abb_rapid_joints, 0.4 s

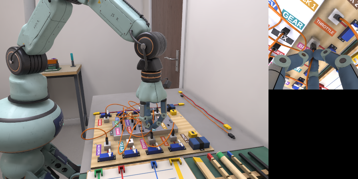R joints 37 35 88 6 51 43, 433 -332 77, 0 0 -100, 11 -99 0, 2, tips 0 -9 147, 7 4 147, -8 5 148. Torso joints 270. Base. Camera 302 -831 367, 15 94 -31, 98 -17 -4
MoveAbsJ [36.5,35.0,88.0,6.1,50.6,43.4], vmax, fine, tool0;
g_MoveTo 2.1;
Set_thumb [0.0,-8.9,147.3];
Set_index [7.4,4.4,146.9];
Set_middle [-8.0,5.4,147.5];
Set_torso [269.9];
Set_base [0.0,0.0,0.0];

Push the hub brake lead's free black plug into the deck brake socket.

MoveAbsJ [36.5,35.0,87.9,6.1,50.7,43.4], vmax, fine, tool0;
g_MoveTo 40.6;
Set_thumb [0.0,-38.4,148.9];
Set_index [25.3,15.0,148.7];
Set_middle [-25.7,14.8,148.8];
Set_base [0.1,0.0,0.0];
